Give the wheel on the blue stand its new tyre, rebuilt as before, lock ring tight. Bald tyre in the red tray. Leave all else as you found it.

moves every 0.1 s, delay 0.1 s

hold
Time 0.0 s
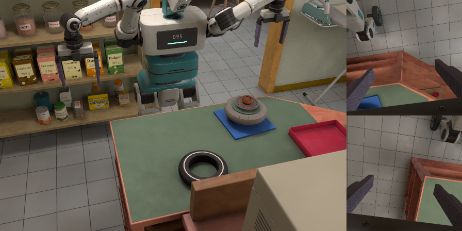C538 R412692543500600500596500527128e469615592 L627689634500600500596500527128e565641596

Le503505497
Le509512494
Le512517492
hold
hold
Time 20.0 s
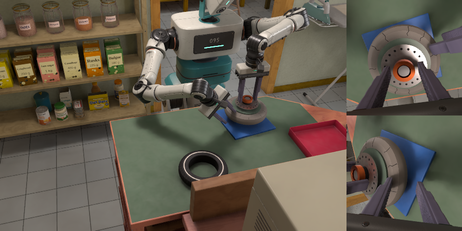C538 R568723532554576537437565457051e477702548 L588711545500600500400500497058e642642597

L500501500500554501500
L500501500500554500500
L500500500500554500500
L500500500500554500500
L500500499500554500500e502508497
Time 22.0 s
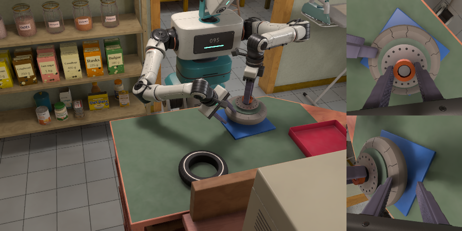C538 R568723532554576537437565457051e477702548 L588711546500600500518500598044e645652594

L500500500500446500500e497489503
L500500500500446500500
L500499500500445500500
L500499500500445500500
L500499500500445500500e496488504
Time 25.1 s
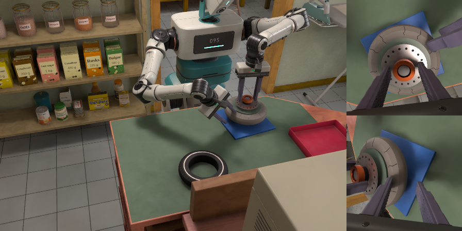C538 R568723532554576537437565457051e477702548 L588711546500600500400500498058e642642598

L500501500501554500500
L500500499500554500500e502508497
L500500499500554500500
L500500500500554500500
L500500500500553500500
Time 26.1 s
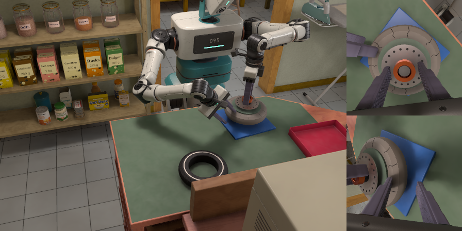C538 R568723532554576537438565457051e477703548 L588711546500600500554500584058e645654593

L500500500500550500500
L500500499500531500500
L500500499500507500500
L500500499500479500500
L500500499500456500500e500491503
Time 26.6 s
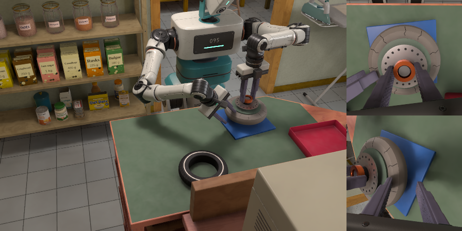C538 R568723532554576537437565457051e477703548 L588711546500600500589500546043e645656593

L500500499500446500500
L500500499500445500500
L500500499500445500500
L500499500500445500500
L500499500500445500500e499488505
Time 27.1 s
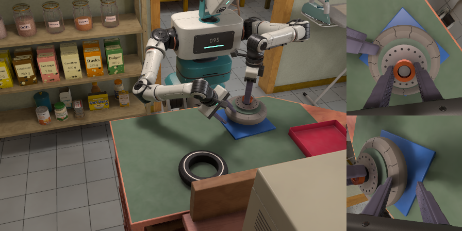C538 R568723532554576537437565457051e477702548 L588711546500600500519500598043e645652594

L500499500500445500500
L500499500500446500500
L500499500500446500500
L500499500500445500500
L500498500500445500500e496487505
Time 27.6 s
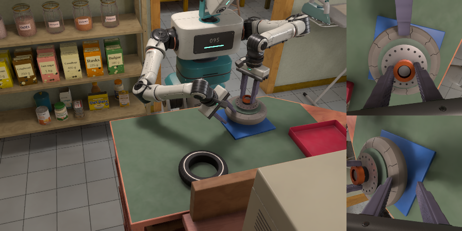C538 R568723532554576537438565457051e477702548 L588711545500600500425500566043e644646596

L500498500500445500500
L500498501500445500500
L500498501500445500500
L499498501500445500500e493486505
L499498500500446500500
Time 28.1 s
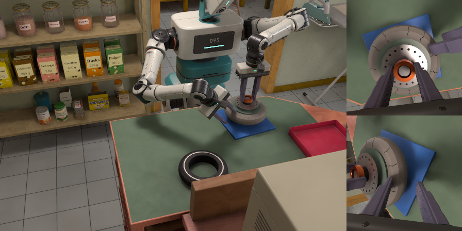C538 R568723532554576537438565457051e477702548 L588710545500600500406500467043e642640598

L499497500500446500500
L499497500500445500500
L499497500500445500500
L499497500500445500500e490484508
L499497500500449501500
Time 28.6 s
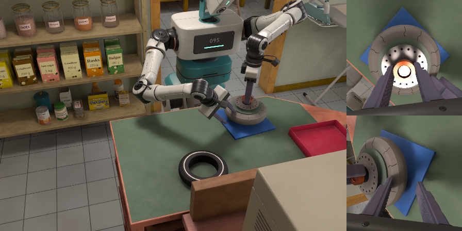C538 R568723532553576537437565457050e477702548 L588710545501600500491500400043e636631602

L499497500499469501500
L499497500499489501500
L499497500500498501500
hold
L499497500500501501515
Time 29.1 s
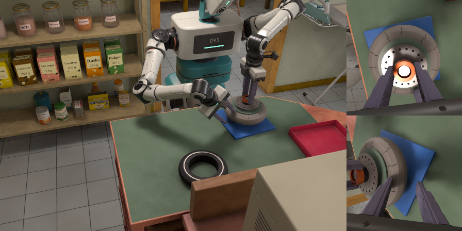C538 R568723532553576537437565457051e477702548 L588710546501600500530500405043e634629603

L499498500
L499499500500503501500
L499500500500504501500
L501503500500508500500
L501503500500526500500
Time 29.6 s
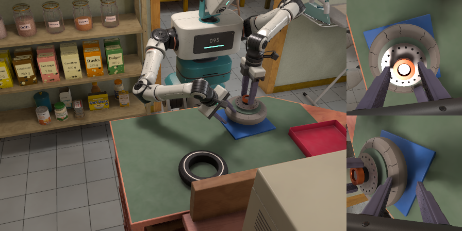C538 R568723532554576537437565457051e477702548 L588710545500600500525500403058e635630602

L501501501500544500500
L501501500500552500500
L500500500500554500500
L500500499500554500500
L500501499500554500500
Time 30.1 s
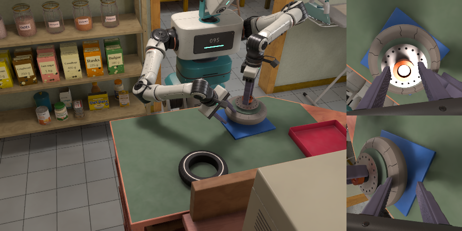C538 R568723532554576537437565457051e477702548 L588710546500600500442500418058e640637599

L500501500500554500500e505510496
L500500500500554500500
L500500500500554500500
L500500500500554500500
L500500500500554500500
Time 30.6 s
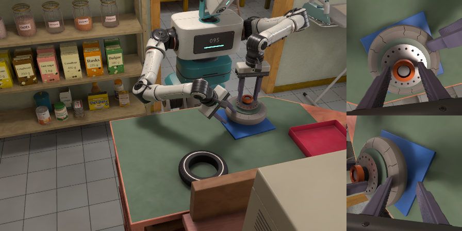C538 R568723532554576537437565457051e477702548 L588710545500600500400500508058e643644597

L500500500500554500500
L500501500500554500500e502508497
L500500500500554500500
L500500500501554500500
L500500499501554500500
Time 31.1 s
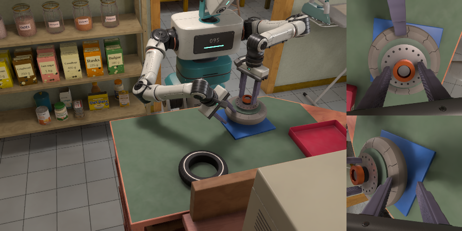C538 R568723532554576537438565457051e477702548 L588710546500600499447500585058e644648595

L500501499500554500500
L500500500500554500500
L500500500500554500500e501504499
L500500500500554500473
L500500500500554500500
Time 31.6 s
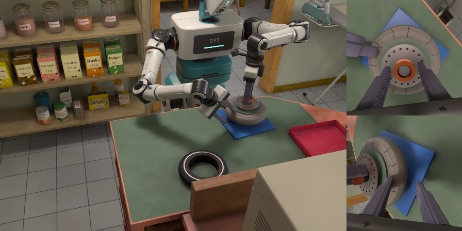C538 R568723532554576537437565457051e477702548 L588710545500600500554500584058e645653593

L500501500500550500500
L500500500500531500500
L500500499500507500500
L499500499500479500500
L500500499500456500500
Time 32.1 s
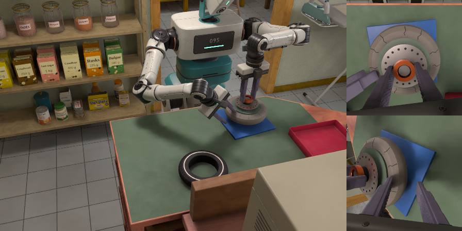C538 R568723532554576537437565457051e477702548 L588710546500600500589500546044e645655593

L500500500500446500500
L500500500500445500500e499489504
L500500500500445500500
L500499500500445500500
L500499500500446500500
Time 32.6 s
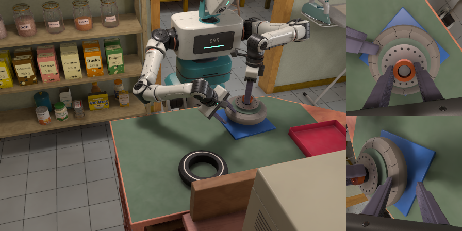C538 R568723532554576537437565457051e477703548 L588710546500600500508500600044e645651594

L500499500500446500500
L500499500500445500500e497488504
L500499500500445500500
L500499500500445500500
L500498500500445500500
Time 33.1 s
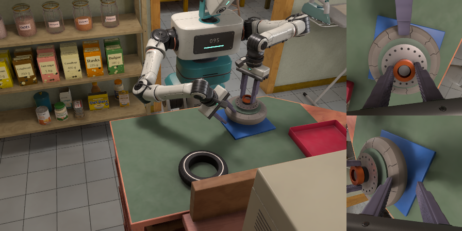C538 R568723532554576537438565457051e477703548 L588710545500600500418500557044e643645596

L500498500500445500500
L500498500500445500500e495486505
L500498500500445500500
L499498500500446500500
L499498500500446500500
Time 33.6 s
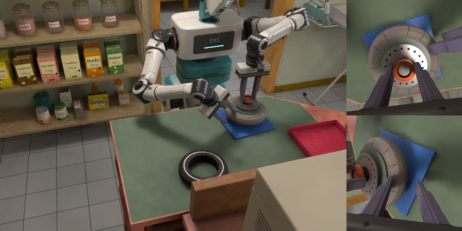C538 R568723532554576537437565457051e477702548 L588710545500600500409500458044e641639599

L499497500500445500500
L500497500500445500500e492485507
L500497500500449500500
L500497500500468500500
hold
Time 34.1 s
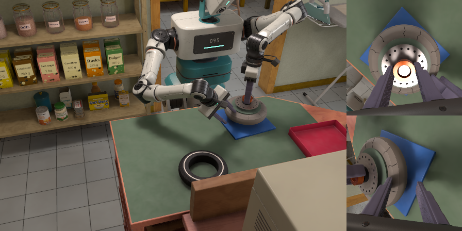C538 R568723532554576537437565457051e477702548 L588710545500600500484500401044e637633601

hold
hold
L500498500500501501514
L500499500500502501500
L499500500500504500500
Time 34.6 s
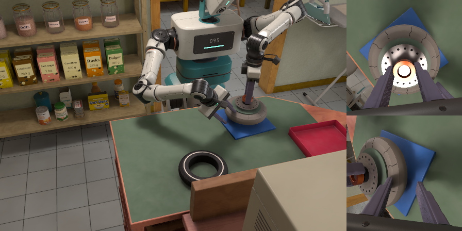C538 R568723532554576537437565457051e477702548 L588710545500600500487500401050e637633601

L500501500500508500500
L500503500500526500500
L500502501500545500500
L501501501500552500500
L501500500500554500500
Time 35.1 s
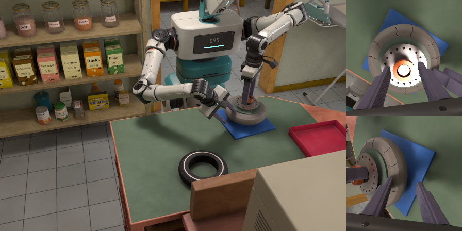C538 R568723532554576537437565457051e477702548 L588710546500600500434500425058e640637599

L500500499500554500500
L500500499500554500500e504509496
L500501500500554500500
L500501501500554500500
L500500500500554500500
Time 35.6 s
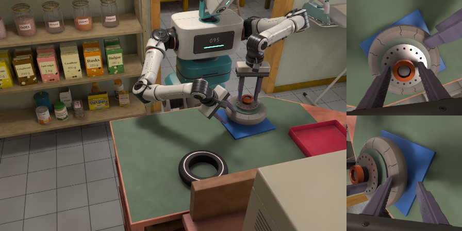C538 R568723532554576537437565457051e477702548 L588710546500600500400500508058e642642597

L500500499500554500500
L500500499500554500500
L500500500500553500500e502508497
L500500500501553500500
L500500500501554500500
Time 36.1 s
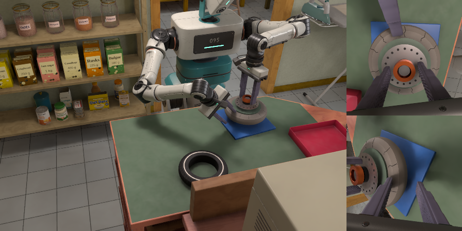C538 R568723532554576537437565457051e477702548 L588710545500600500465500594058e644649595

L500501500500554500500
L500501500500554500500
L500500500500554500500e501505499
L500500500500554500473
L500500500500554500500
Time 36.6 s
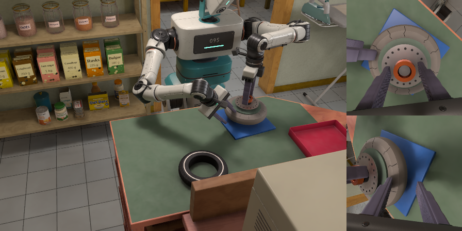C538 R568723532554576537438565457051e477702548 L588710546500600500562500578058e645654593

L500500500500550500500
L500500500500531500500
L500500500500507500500
L500500499500479500500
L500500499500456500500
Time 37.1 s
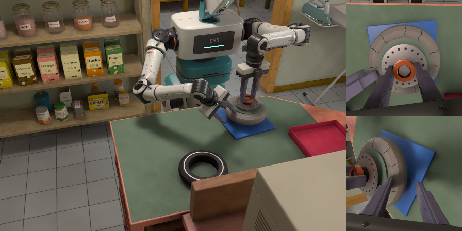C538 R568723532554576537437565457051e477702548 L588710546500600500589500546043e645656593

L500500499500446500500e498491502
L500500500500445500500
L500500500500445500500
L500499500500445500500e498488504
L500499500500446500500
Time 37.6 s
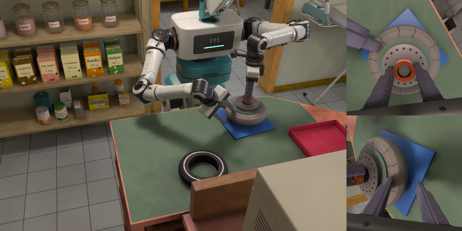C538 R568723532554576537437565457051e477702548 L588710546500600500508500600043e645652594

L500499500500446500500
L500499500500445500500
L500499500500445500500
L500499500500445500500
L500498500500445500500e496487505
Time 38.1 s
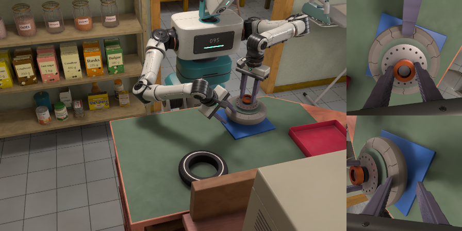C538 R568723532554576537438565457051e477702548 L588710545500600500412500548043e644646596

L500498500500445500500
L500498500500445500500
L500498500500445500500
L499498500500446500500e494486506
L499498500500446500500
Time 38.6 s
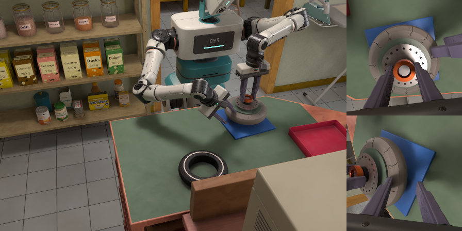C538 R568723532554576537438565457051e477703548 L588710545500600500409500458043e642641598

L499497500500445500500
L500497500500445500500
L500497500500445500500
L500497500499445500500
L500497500499449500500e490484507
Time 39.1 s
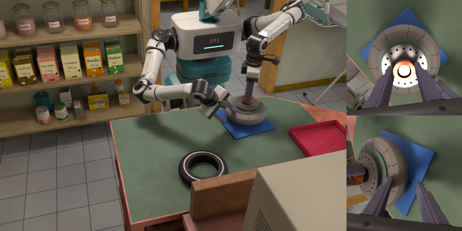C538 R568723532554576537437565457051e477703548 L588710545500600500491500400043e638634601

L500497500500469500500
L500497500500489500500
hold
L500497500
L500497500500501500515
L500498500
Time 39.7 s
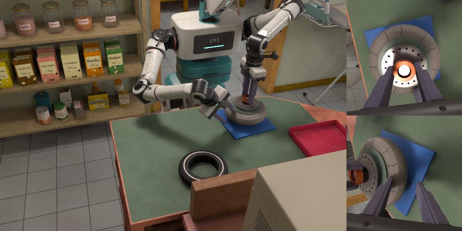C538 R568723532554576537437565457051e477702548 L588710546500600500530500404043e635630602

L500499500499502500500
L500500500499504500500
L500502500500509500500
L500503500501526500500
L500501500501544500500
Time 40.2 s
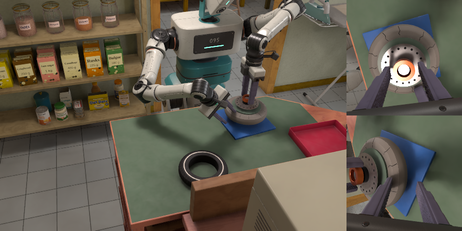C538 R568723532554576537437565457051e477702548 L588710545500600499522499402058e635630602

L500501500500552500500
L500501500500554500500
L500500501500554500500
L500500500500554500500
L500501500500554500500
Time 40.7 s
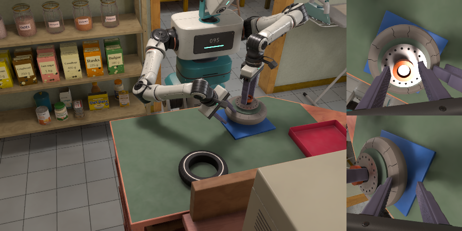C538 R568723532554576537437565457051e477702548 L588710546500600500434500425058e640637599

L501501500500554500500e504510496
L500500500500554500500
L500500500500554500500
L500500499500554500500
L500500499501554500500
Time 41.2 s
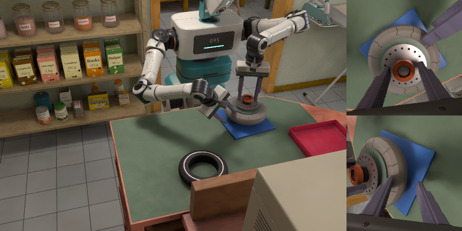C538 R568723532554576537437565457051e477703548 L588710546500600500402500518058e643644597

L500500500501554500500e502508497
L500500500500554500500
L500500500500554500500
L500501500500554501500
L500501500500554500500
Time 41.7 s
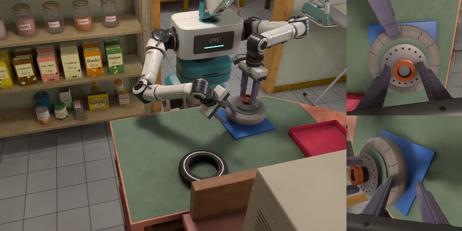C538 R568723532554576537437565457051e477702548 L588710545500600500475500597058e645651594

L500500500500554500500
L499500500500554500500e500505498
L500500499500554500472
L500500500500554500500
L500500500500550500500
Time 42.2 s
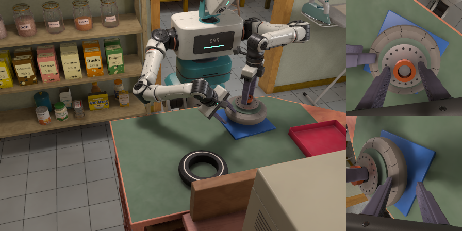C538 R568723532554576537437565457051e477703548 L588710545500600500570500571058e645655593

L500500500500531500500
L500500499500507500500
L500500499500479500500
L500500499500456500500
L500499499500446500500e499489503
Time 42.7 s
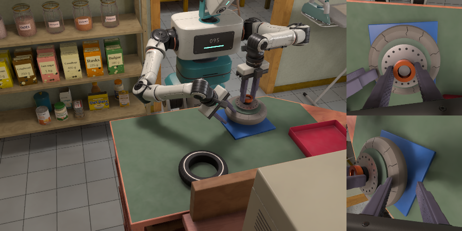C538 R568723532554576537437565457051e477703548 L588710546500600500580500560044e645655593

L500499500500445500500
L500499500500445500500
L500499500500445500500
L500499500500445500500
L500499500500445500500e497488504
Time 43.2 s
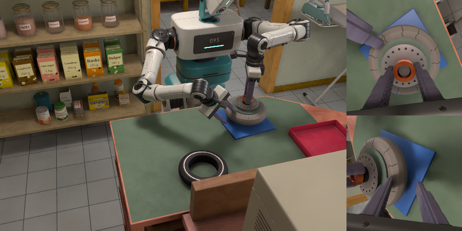C538 R568723532554576537437565457051e477702548 L588710545500600500487500599044e645650594

L500498500500446500500
L500498500500446500500
L500498500500445500500
L500498500500445500500
L500498500500445500500e496487505
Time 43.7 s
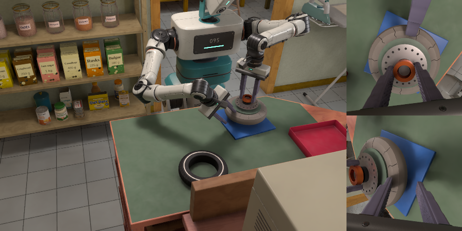C538 R568723532554576537438565457051e477702548 L588710545500600500408500539044e643645596

L500498500500445500500
L500498500500445500500
L499497500500445500500
L499497500500445500500e493486506
L499497500500446501500
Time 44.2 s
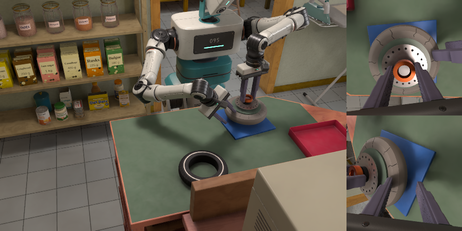C538 R568723532554576537437565457051e477703548 L588710545501600500420501440044e640638599

L500497500500446501500
L500500500500449500500
L500501500500468499500
hold
hold
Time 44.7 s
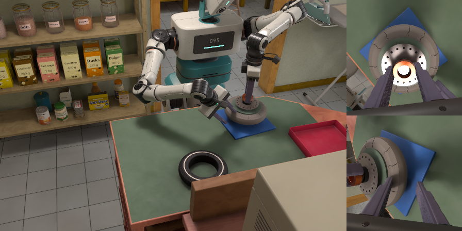C538 R568723532554576537437565457051e477703548 L588709545500600500487500401044e638633601

hold
hold
L501490500500504500500
R500500501 L502481501500508500500
R499490500498500504500 L507479506500511500500
R499477500496500507500 L515484514500512500500
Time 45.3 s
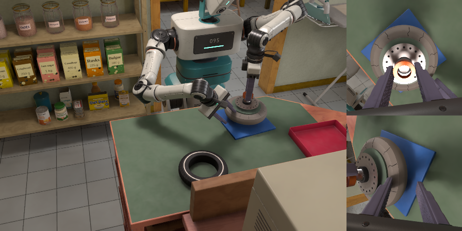C538 R568723532554576537437565457050e477703548 L588705546500600500482500402044e638632602

R499465499492500510500 L526493523500512500500
R499461500490499513511e515452489 L534502530501511500500e534500528
R504466503490499515500e516443492 L537507533501510500500
R511475507490500516500e522446497 L537508533501511500500
R520487514489500515500e529452501 L537509533501511500500
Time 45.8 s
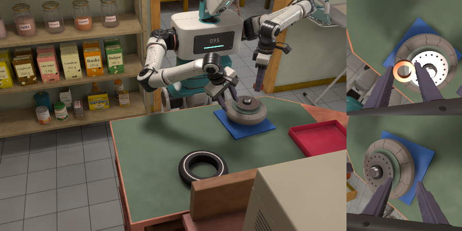C538 R569705532533591523425541448061e488676543 L605703560500600500459500409044e657634618

R527497519489500515500e536458505 L537511533500511500500
R531502522489500515500e545463509 L534518531500512500500
R532503522490500514500e549467514 L530527527501513499500
R527504518492500511500e543477515 L523536521501514499500
R519503513494500508500e532483514 L516543514501513500500
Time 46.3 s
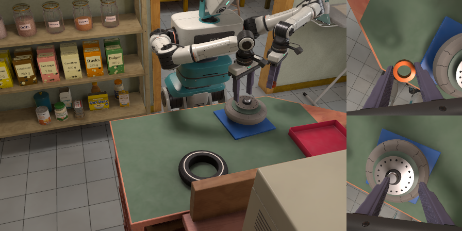C538 R585704543506600504418507443061e511657548 L623714577500600500438500421044e673645635

R509501507497500504500e517491508 L508546507500512500500
R503500502499500501500 L503545503500511500500
L500535501500508500500
L500524500500504500500
L500515500499502500500
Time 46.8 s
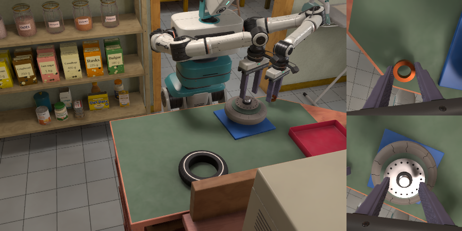C538 R588704545500600500418500443061e516654551 L627736580500600501424500435044e676654634

L500509500
L500504500
L500501500
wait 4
R500501500
hold
